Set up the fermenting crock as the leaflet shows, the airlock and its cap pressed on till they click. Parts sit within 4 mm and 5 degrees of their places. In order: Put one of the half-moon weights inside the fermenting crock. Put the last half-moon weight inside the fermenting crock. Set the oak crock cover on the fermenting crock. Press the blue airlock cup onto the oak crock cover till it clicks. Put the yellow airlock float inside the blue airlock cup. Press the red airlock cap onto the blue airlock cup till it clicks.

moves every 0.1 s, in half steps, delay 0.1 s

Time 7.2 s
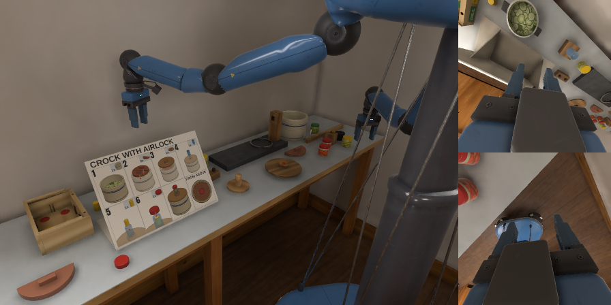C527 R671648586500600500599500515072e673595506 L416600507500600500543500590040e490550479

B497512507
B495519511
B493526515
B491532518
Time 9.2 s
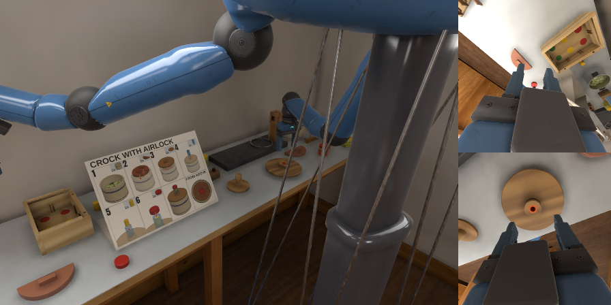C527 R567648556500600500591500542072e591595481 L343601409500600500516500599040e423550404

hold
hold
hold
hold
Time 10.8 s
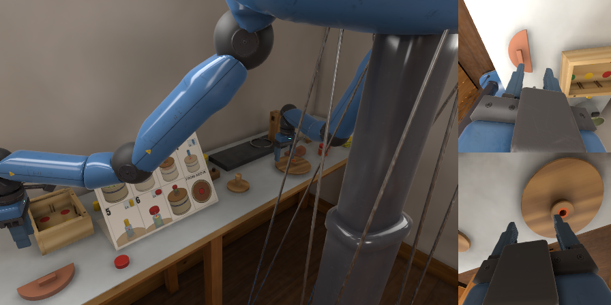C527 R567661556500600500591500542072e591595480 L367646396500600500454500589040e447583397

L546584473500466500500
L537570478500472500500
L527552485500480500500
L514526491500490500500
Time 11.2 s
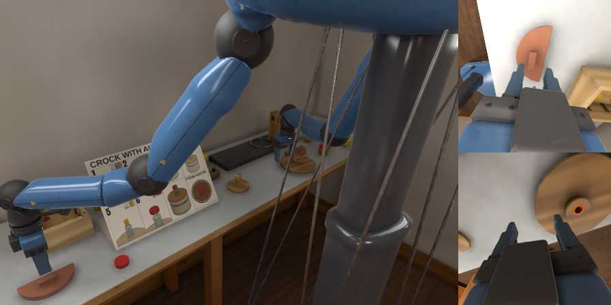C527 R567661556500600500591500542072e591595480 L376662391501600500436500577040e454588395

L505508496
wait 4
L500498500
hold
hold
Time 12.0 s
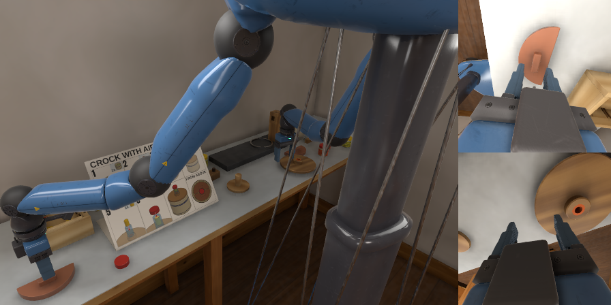C527 R567662556500600500591500542072e591595480 L376662391501600500435500576040e454588395

hold
R528500514 L496514499
R555500529 L491530497501500502500
R568498535 L492534496
R570502535 L497532499498500501460
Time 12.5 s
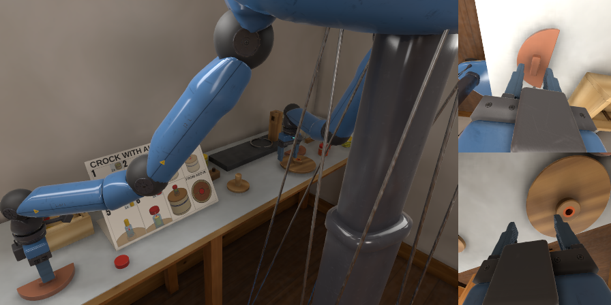C527 R576661561500600500591500542072e594594484 L375668391500600500435500576040e452586394

R562512529 L500522500
R547524523
R525534513
R508538504
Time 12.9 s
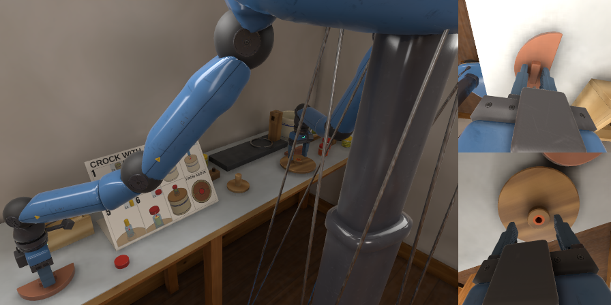C527 R587667566500600500591500542072e597591489 L375671391500600499435500576016e450585395

R502524499
R500508500
hold
R499498498500500500462
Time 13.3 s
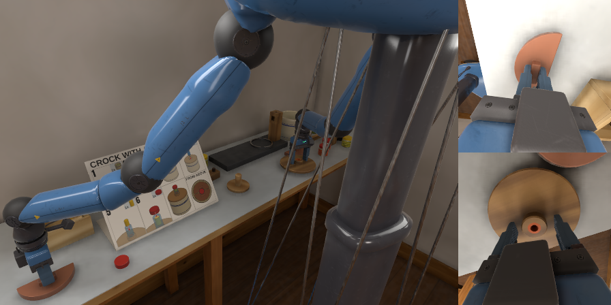C527 R587670566500600500591500542072e597591490 L375671391500600499435500576016e450585395

hold
R500500500
L500500500
hold
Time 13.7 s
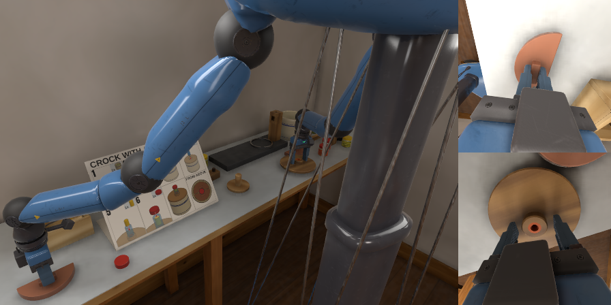C527 R587670566500600500591500542048e597591490 L375671391500600499435500576016e450585395

R500500500
hold
hold
R500470500500500500490 L502468499
R496438499 L504436499503504501500
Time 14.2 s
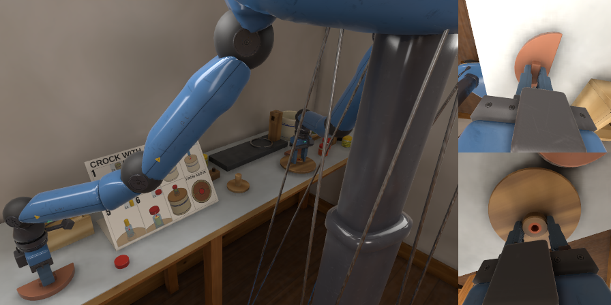C527 R587670566500600500591500542047e597591489 L375670391500600499435501576016e452586395

R486420496502500499500 L509420501503514501500
R474414491 L518420503500526500500
R457414490 L525436507500532500500
R446420488 L528454508500536500500
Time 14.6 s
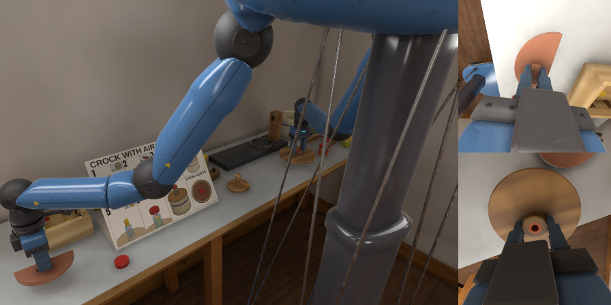C527 R582652565500600501591499542047e595593486 L378653391499600500447499585016e459591395

R446434488 L526462511500538500500
R457450490 L526464511500538500500
R478472496 L531466513500536500500
L540464519502536499500
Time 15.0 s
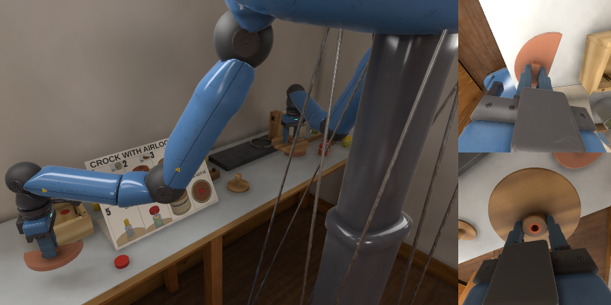C527 R572639563501600501591499542047e592592486 L384646394499600500473499596016e465594396

R502498499 L548466527503538501500
L557472534503538503500
L567478546503536503500
L576482554505536503500
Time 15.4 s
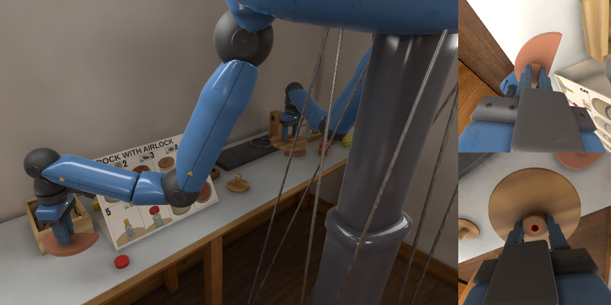C527 R572639563500600500591499542047e592592486 L395639401498600503501497600016e476599398

L579482559506536505500
L582482560506536505500
L584484560506536505500
L581484558506536506500
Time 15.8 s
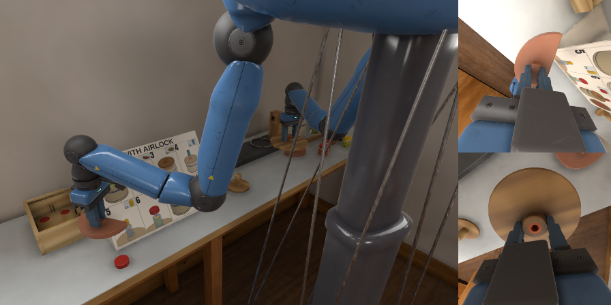C527 R572639563500600500591499542047e592592486 L413635414496600507529495595016e492603399

L582482560506536506500
L582482560504536507500
L582484560504536507500
L582484560504536507500
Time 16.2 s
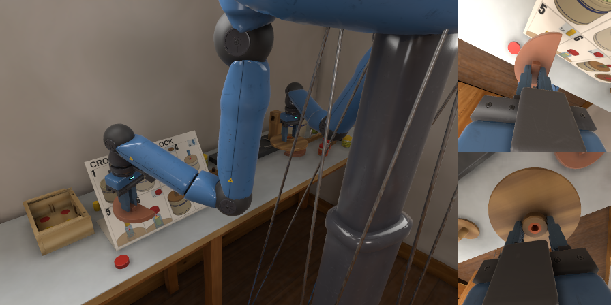C527 R572639563500600500591499542047e592592486 L433632429492599512558495581016e507604397

L582482560504534507500
L580482561504534507500
L580484561505536509500
L582484560505536509500
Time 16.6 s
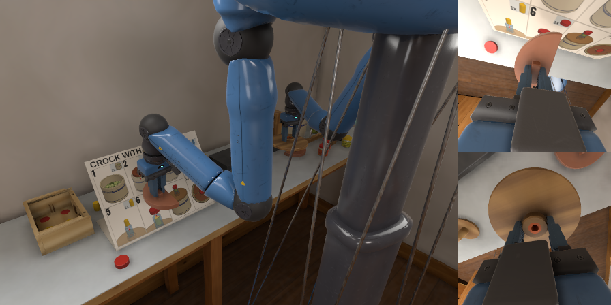C527 R572639563500600500591499542047e592592486 L449628441490598516576497565016e516603390

L582482560503536510500
L577482559503534510500
L566486550504528507500
L550490539504522505500
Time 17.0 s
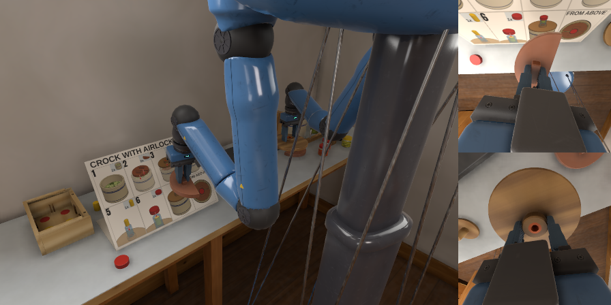C527 R572639563500600500591499542047e592592486 L466625454488597521590502543016e516602383

L526494521501512504500
L509496508
hold
hold
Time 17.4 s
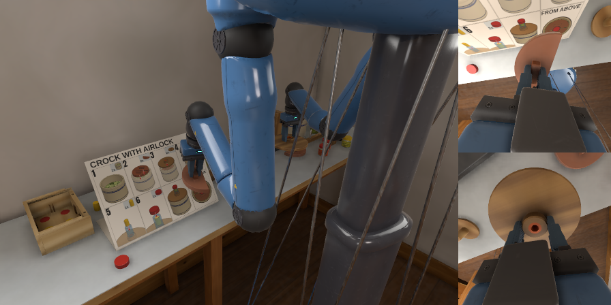C527 R572639563500600500591499542047e592592486 L471624458487597523593504536016e514602382

B500499500
B503491497
L500498500 B507478493
B510465490
B513454487
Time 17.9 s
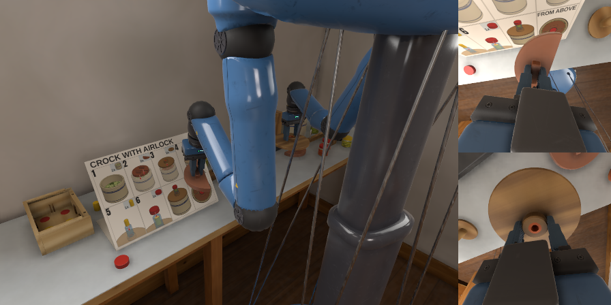C527 R577638566501600501591499541047e600592491 L475624463488597523594503534016e521602389

B515447484
L508496504501500502500 B516445483
B514450485
B512459488
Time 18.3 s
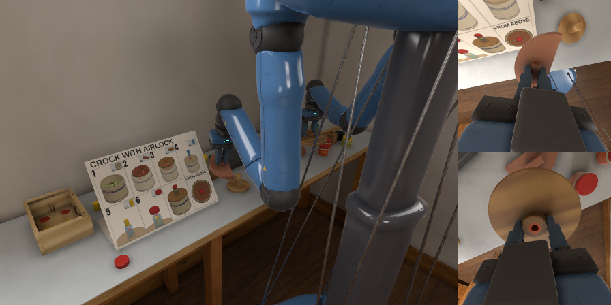C527 R606640582500600500593500536047e623592505 L499624484488596524595505530016e539602407

B508471491
B504485495
L493498492 B502496498
B504499498
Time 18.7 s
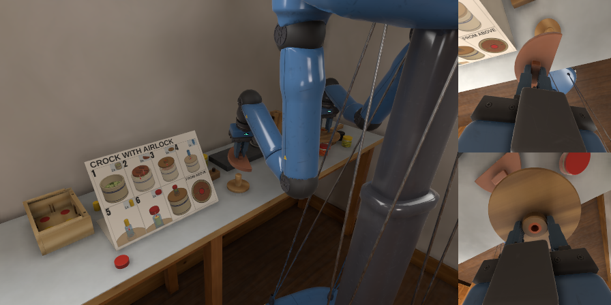C527 R619639589500600500594500534047e632592510 L510624493489596524596505528016e546602413

B508496497
B513491495
B517487493
B521483492
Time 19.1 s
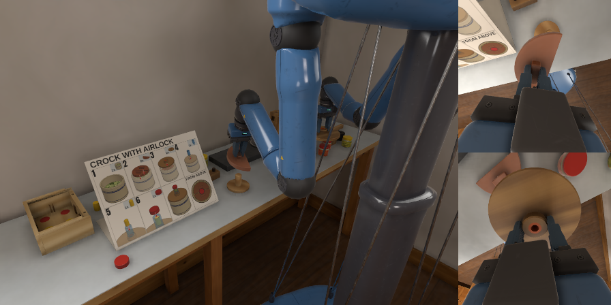C527 R620638592501600501594499533047e634592515 L510624497490596525596503527016e547602419

B524481491
B527480489
B529479488
B532478488
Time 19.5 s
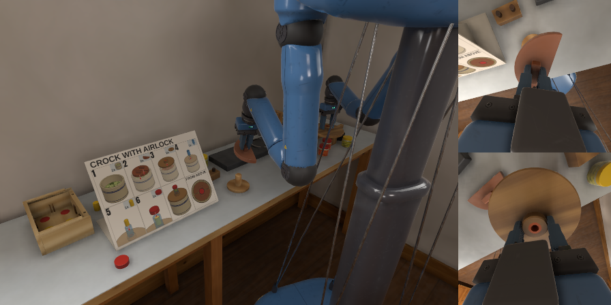C527 R632639607500600500596499529047e641592528 L518624516490596525597504523016e551602435

B534476487
B536474485
B537473485
B537473485
